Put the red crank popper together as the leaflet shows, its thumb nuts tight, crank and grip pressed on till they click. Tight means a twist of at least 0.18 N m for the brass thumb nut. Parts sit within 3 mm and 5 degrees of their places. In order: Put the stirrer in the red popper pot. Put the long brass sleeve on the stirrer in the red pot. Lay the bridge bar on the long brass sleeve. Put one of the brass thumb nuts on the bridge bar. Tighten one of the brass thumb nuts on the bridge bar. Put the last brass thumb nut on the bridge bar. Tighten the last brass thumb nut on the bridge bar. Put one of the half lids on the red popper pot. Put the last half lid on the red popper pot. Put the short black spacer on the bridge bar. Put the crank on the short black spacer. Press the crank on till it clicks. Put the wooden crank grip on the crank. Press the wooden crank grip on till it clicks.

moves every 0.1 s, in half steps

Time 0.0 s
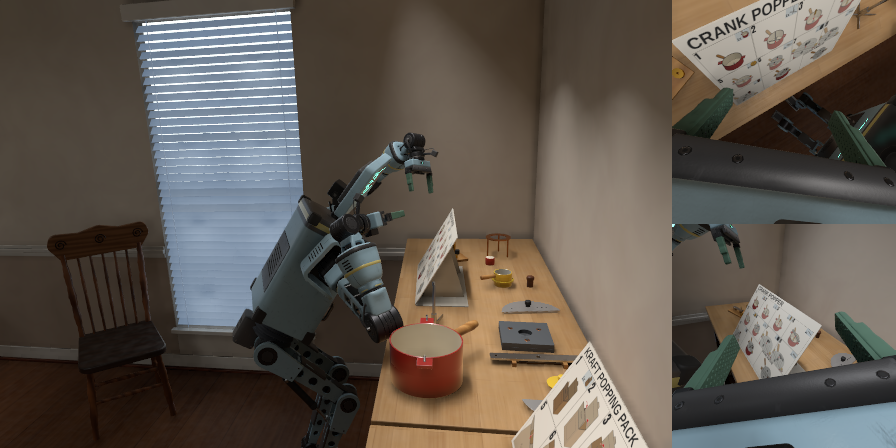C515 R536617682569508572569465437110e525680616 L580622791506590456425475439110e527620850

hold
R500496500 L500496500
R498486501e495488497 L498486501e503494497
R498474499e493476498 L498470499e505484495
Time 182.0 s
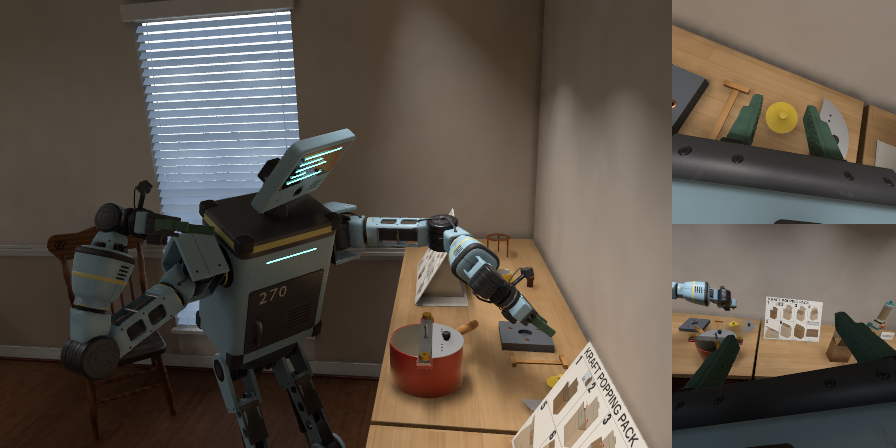C515 R420579536596508475479464409110e353645520 L630670572576565500499500400048e575622647

hold
hold
B500501499
B504505489
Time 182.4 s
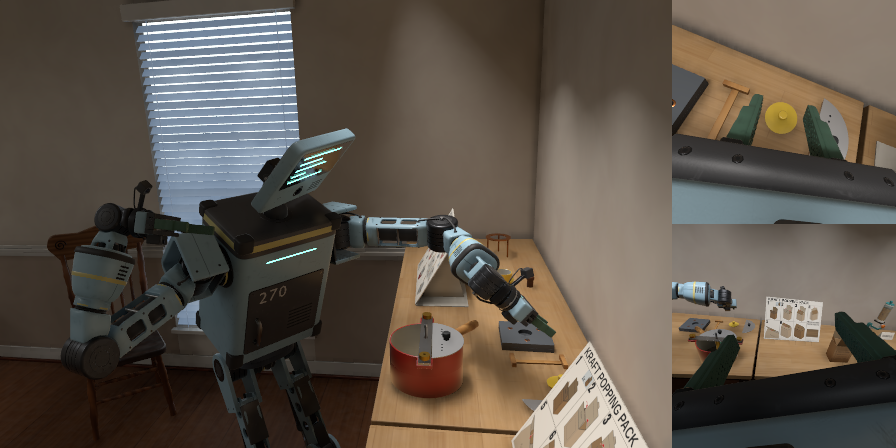C515 R420579536596508475479464409110e353645520 L630670571576565499499500400048e575622647

B511511472
B518516456
B520519450
B518517455
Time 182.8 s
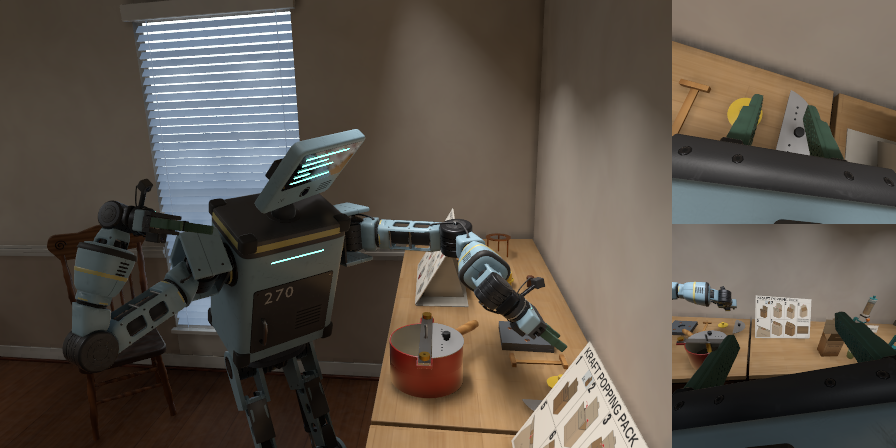C515 R417579538594508466470464411110e349645529 L630670552575565492489500401048e584622630

B512512469
hold
hold
hold
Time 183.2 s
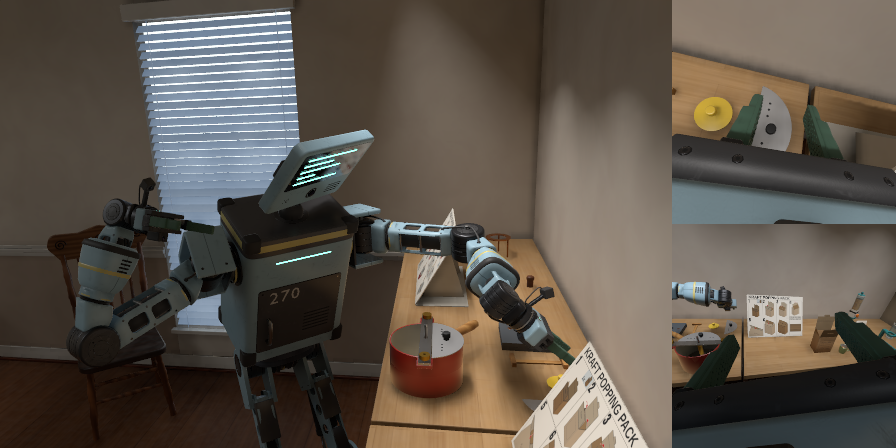C515 R416579539591508459464464414110e348645534 L630671538575565487482500402048e588622621

hold
hold
hold
hold
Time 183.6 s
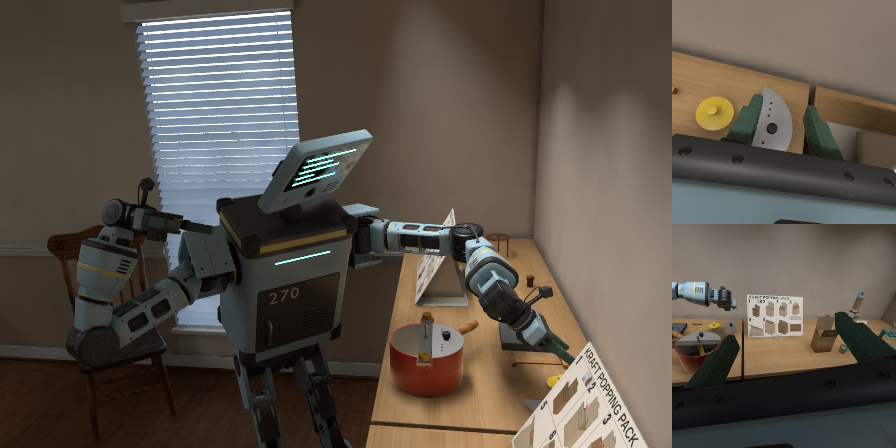C515 R416579539591508459464464414110e348645534 L630671538575565487482500402048e587622622

hold
hold
hold
L500530500
